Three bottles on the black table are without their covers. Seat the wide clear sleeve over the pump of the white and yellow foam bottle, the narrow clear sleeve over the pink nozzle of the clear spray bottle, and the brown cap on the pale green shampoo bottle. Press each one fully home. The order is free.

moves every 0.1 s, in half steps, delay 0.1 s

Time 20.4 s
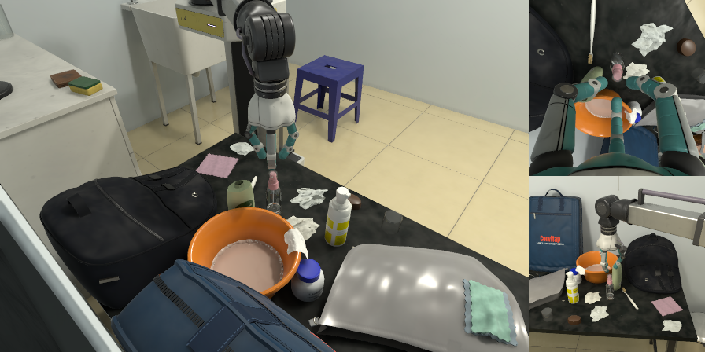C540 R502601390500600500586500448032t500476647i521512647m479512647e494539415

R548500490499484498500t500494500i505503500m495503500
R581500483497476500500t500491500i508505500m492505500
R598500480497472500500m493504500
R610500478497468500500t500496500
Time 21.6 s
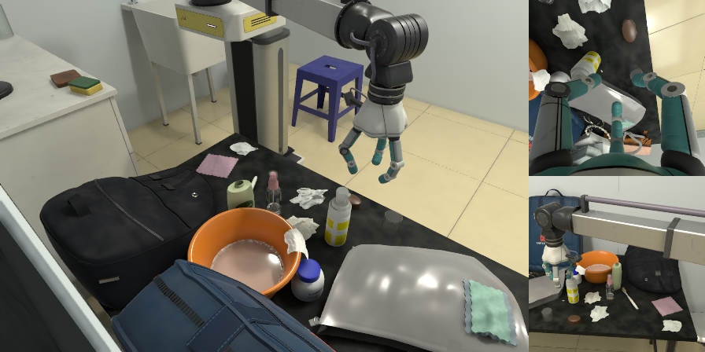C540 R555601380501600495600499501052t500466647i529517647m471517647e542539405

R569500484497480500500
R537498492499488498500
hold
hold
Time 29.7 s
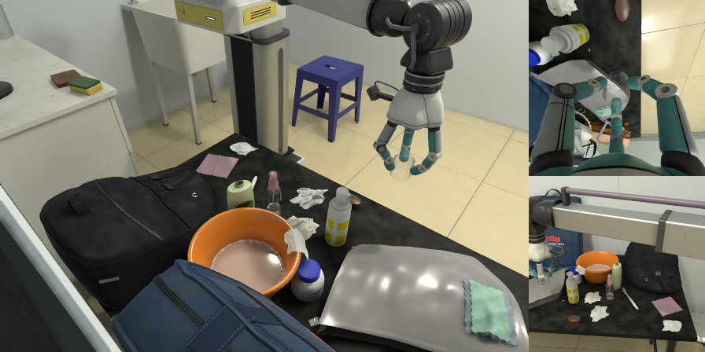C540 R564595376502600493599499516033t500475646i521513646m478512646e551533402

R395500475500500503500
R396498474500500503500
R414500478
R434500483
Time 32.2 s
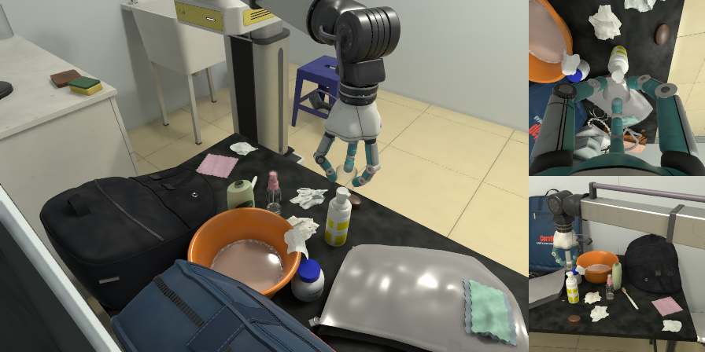C540 R537596369500600494599501516033t500475646i522512646m479513646e526534396

R500506500
R500506500
R500506500
R500508500
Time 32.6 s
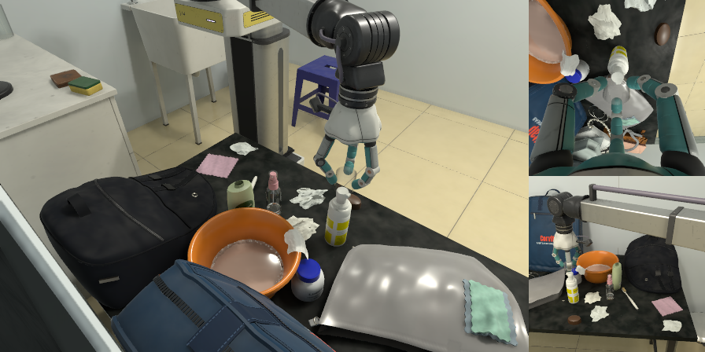C540 R537597369500600494599501516033t500475646i522512646m478512647e526535396

R500508500
R500510500
R500510500
R500510500
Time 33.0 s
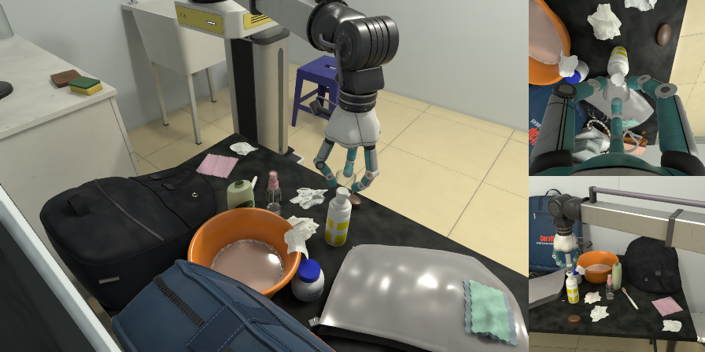C540 R537599369500600494599501516033t500475646i522512646m478512647e526537396

R500510500
R498510501
R498512501
R500512500
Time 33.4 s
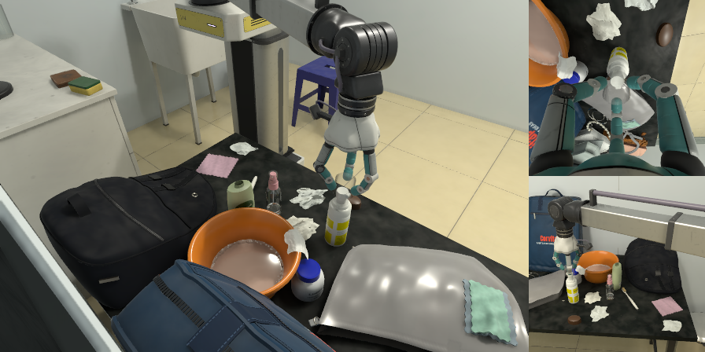C540 R537601369500600494599501516034t500475647i522512647m478512647e526539396

R500512500
R500510500
R500510500
R500510500
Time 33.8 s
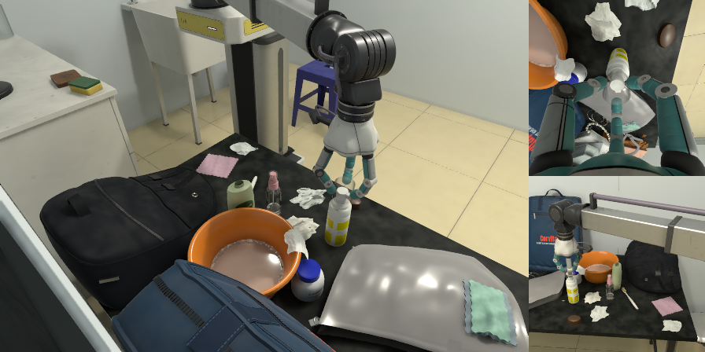C540 R537603369500600494599501516034t500475647i522512647m478512647e526542396

R500512500
R500510500
R500510500
R500508500
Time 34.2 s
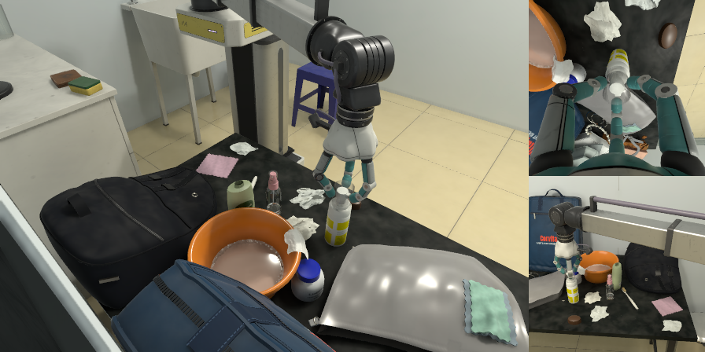C540 R537605369500600494599501516034t500475647i522513647m478512647e526544396

R498510501
R498508501
R500508500
R500506500
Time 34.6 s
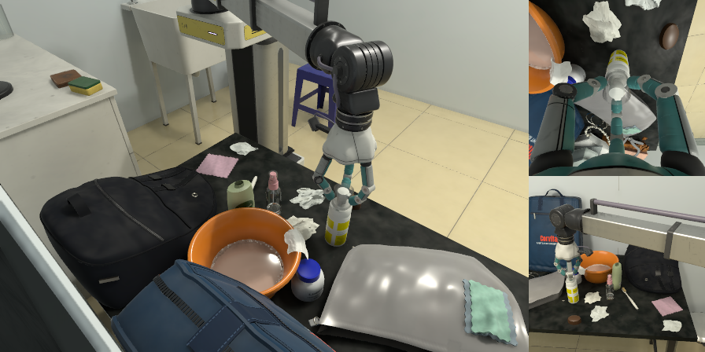C540 R537607369500600494599501516034t500475647i522513647m478512647e526546396

R500500500
hold
hold
hold
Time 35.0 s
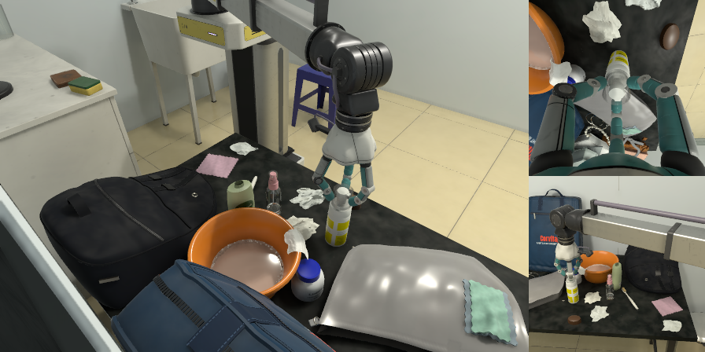C540 R537608369500600494599501516034t500475647i522512646m478512647e526546396

hold
Rt500508497
Rt500509497i490495496m510495496
R500502500t500510496i489494495m512494495
R500504500t500511496i488493495
R500508500
R500510500m512493495
R502510499
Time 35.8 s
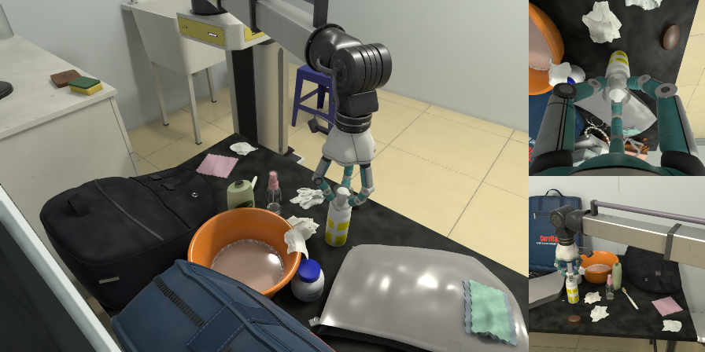C540 R537608369500600494599501516033t500475646i521512646m478512646e526547396

R500500497e500498500
hold
hold
hold
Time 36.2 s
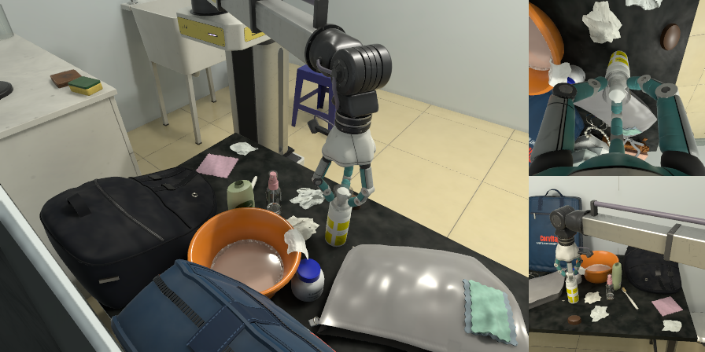C540 R537608369500600494599501516033t500476646i521513646m478512646e526547396

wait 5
Rt500508497i490494496m510494496
Rt500503499i496498499m504498499
R502502499500498500500t500499500i500500501m500500501
Ri501500500m499500500
Rt500499500i501500500m499500500
Rm499501500
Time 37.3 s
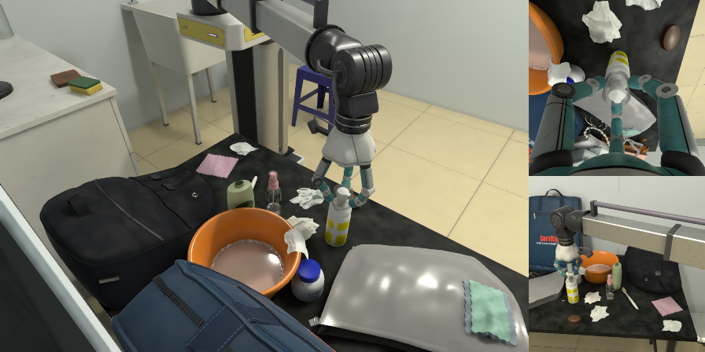C540 R537609369500600494599501517037t500474646i523513647m477513647e526547396

Rt500498500i502501500m498502500
Rt500494500i506503500m495503500
Rt500493500
Rt500496500
Ri501501500
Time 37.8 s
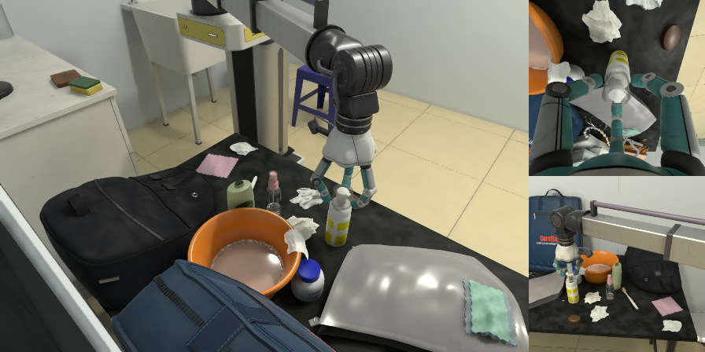C540 R537609369500600494599501517049t500467646i528516646m472516647e526547396

R498494501m499501500
R498482501e498482501
R500466500e500466500
R500454500e500456500
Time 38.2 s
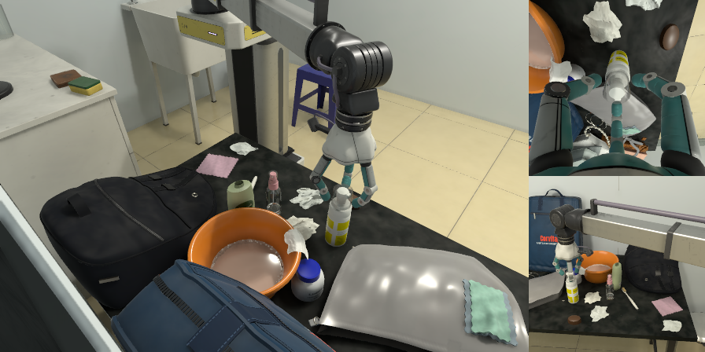C540 R537606369500600494599501517050t500467646i529517647m471517647e526546396

R500454500e500454500
R500466500e500466500
hold
R500498500
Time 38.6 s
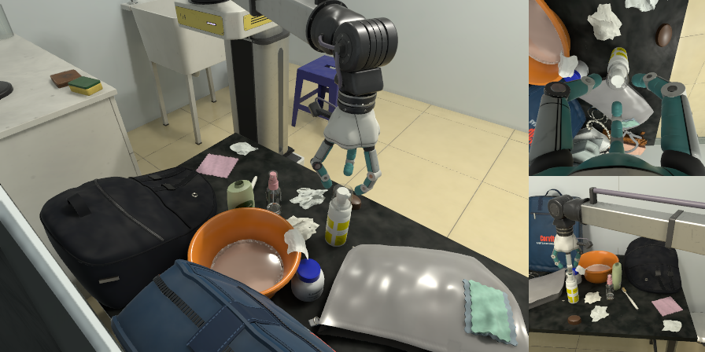C540 R537599369500600494599501517050t500467646i529517647m471517647e526538396

hold
hold
R509500518502506499500t500499500i501500500m499500500
R519500541502514499500t500498500i502501500m498501500
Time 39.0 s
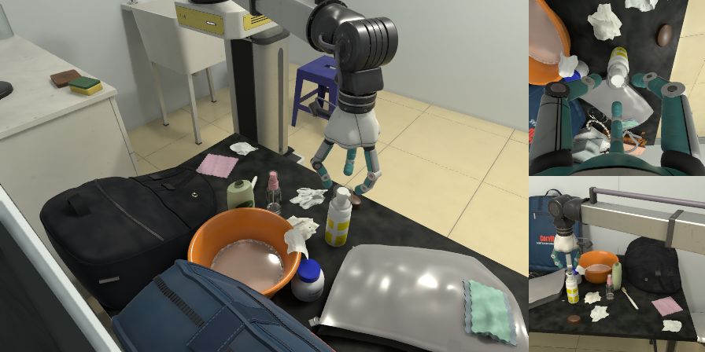C540 R537599369500600494599501517050t500467646i529517647m471517647e526537396

R531500567504524499500m499501500
R537500580504532499500
R542500587506536498500
R542500587506534498500
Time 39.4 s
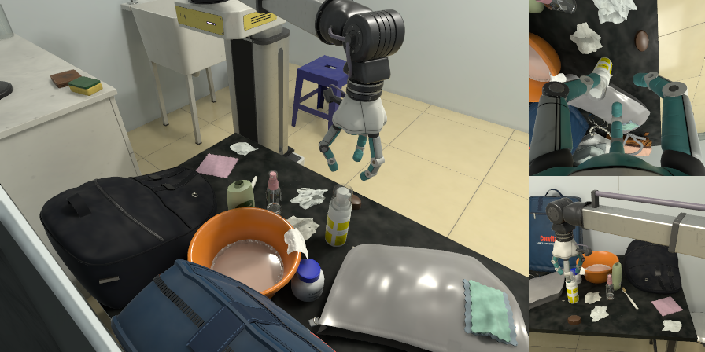C540 R543599382500600496600500499054t500465647i530517647m470517647e531537405

R535500571504528499500
R527500555504522499500
R515500532503512500500
hold
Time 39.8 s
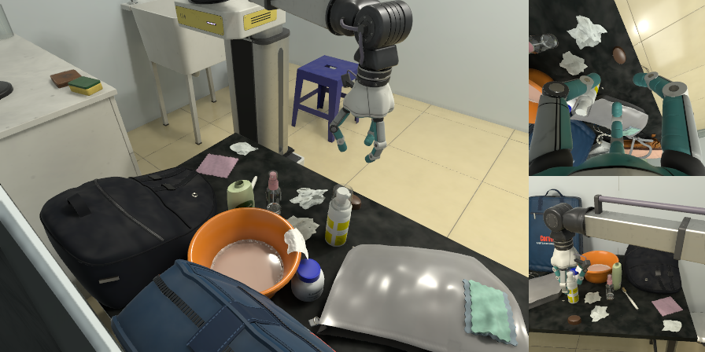C540 R550599396500600499598500480054t500465647i531518647m470518647e537537418

hold
hold
R500502500
R500512500e500512497
R500528500e499528498
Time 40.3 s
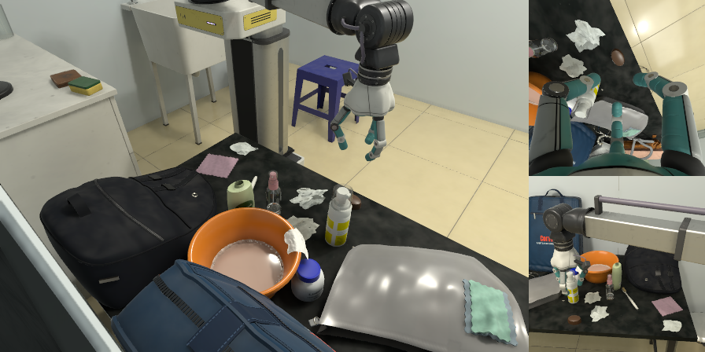C540 R550599397500600500598500480054t500465647i531518647m470518647e537537419

R500542500e499542498
R500554500e500548500
R500560500e500548500
R500560500e500548500
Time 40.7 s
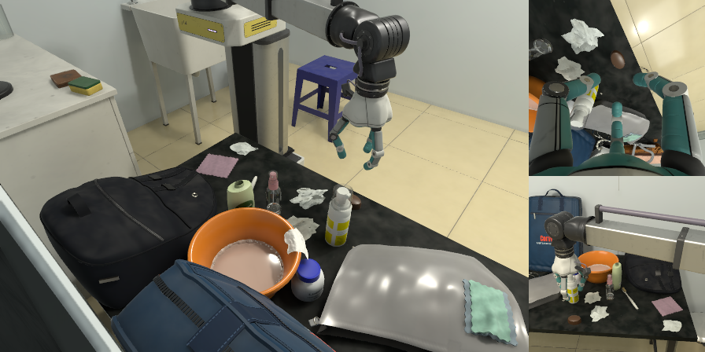C540 R550606397500600500598500480054t500465647i531518647m470518647e537545419

R500560500e500548500
R500562500e500548500
R500562500e500548500
R500560500e500548500
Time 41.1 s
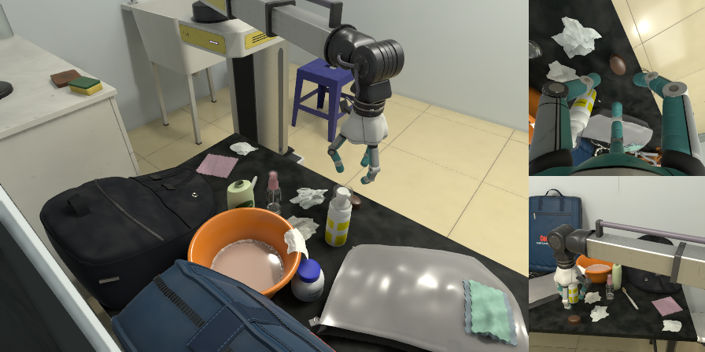C540 R550616397500600500598500480054t500465647i531518647m470518647e537555419

R500560500e500548500
R500560500e500548500
R500556500e500548500
R500546500e500546500
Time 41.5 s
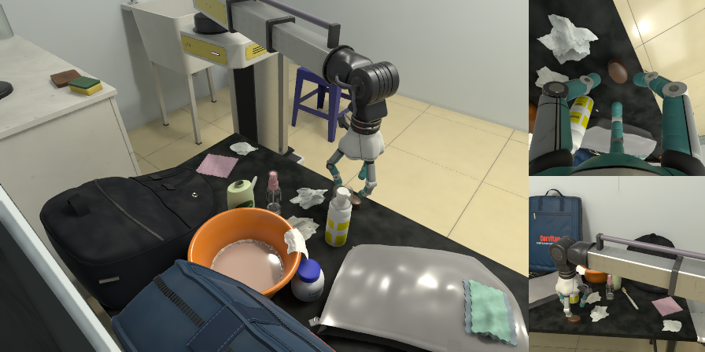C540 R550626397500600500598500480054t500465647i531518647m470518647e537565419

R500530500e500530500
hold
R498498501
hold
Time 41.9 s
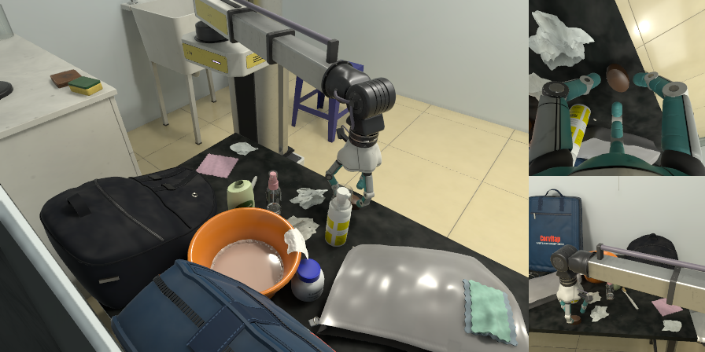C540 R550633396500600500598500480054t500465647i531518647m470518647e537571419

hold
hold
R500504500
R500516500e500516500
R500530500e500530500
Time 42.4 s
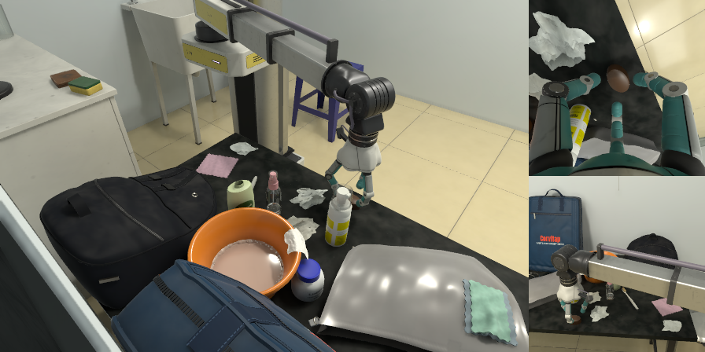C540 R550633397500600500598500480054t500465647i531518647m470518647e537571419

R500536500e500538500
R500530500e500530500
hold
hold
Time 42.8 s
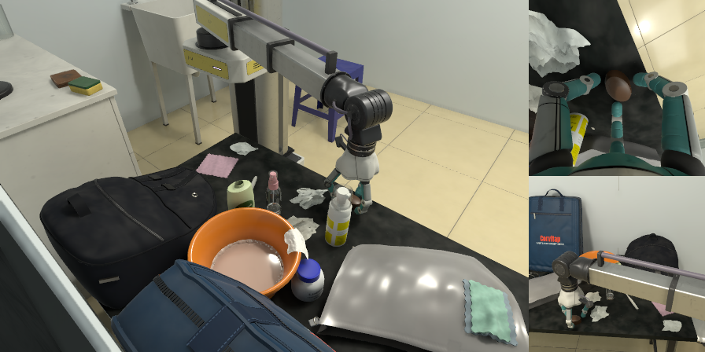C540 R550639397500600500598500480054t500465647i531518647m470518647e537577419

hold
Rt500503500i498499500m502498500
Rt500506500i495497500m506497500
Rt500509500i492495500m508495500
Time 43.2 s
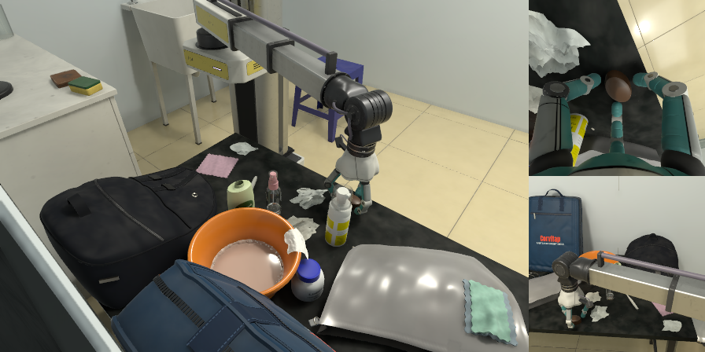C540 R550639397500600500598500480051t500466646i530517647m471517647e537578419

Rt500510500i490495500m509495500
Rt500505500i496498500m505497500
Rt500501499i498499499m502499499
Rt500508497i489493495m511494495
Rt500514494i482489491m517490491
